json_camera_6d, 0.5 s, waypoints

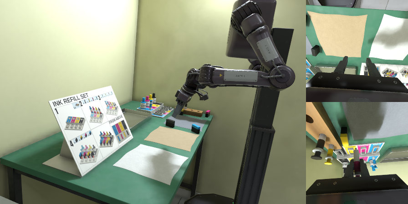R 189 -13 1675, -71 56 42, -38 20 -91, 16. L 118 57 1152, -39 85 36, -40 19 -90, 55. Base. Camera 499, 9 -97 -25
{"right": {"position": [0.189, -0.013, 1.675], "rotation": [0.589, 0.805, -0.072, -0.377, 0.195, -0.905], "gripper": 0.016}, "left": {"position": [0.118, 0.057, 1.152], "rotation": [0.829, 0.496, -0.259, -0.397, 0.194, -0.897], "gripper": 0.055}, "base": [0.000, 0.000, 0.000]}

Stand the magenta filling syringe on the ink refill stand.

{"right": {"position": [0.089, -0.023, 1.680], "rotation": [0.612, 0.791, -0.018, -0.294, 0.207, -0.933], "gripper": 0.012}, "left": {"position": [0.118, 0.057, 1.152], "rotation": [0.829, 0.497, -0.259, -0.397, 0.195, -0.897], "gripper": 0.055}, "base": [0.000, 0.000, 0.000]}
